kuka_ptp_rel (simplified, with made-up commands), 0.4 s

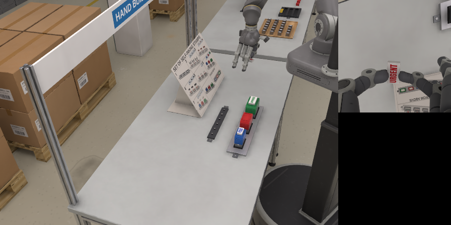R joints 29 34 36 129 -52 34 -66, 466 24 1026, 0 0 -100, -15 99 0, 18, tips 0 -24 159, 30 99 175, 0 18 160, -30 98 176. Torso joints 945. Base. Camera -642 1436 2028, 64 -48 -60, -64 -76 -7

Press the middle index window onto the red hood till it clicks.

PTP_REL {A1 -9.26, A2 -3.10, A3 4.82, A4 9.47, A5 -7.10, A6 -3.78, A7 -3.96}
GRIP(3.5)
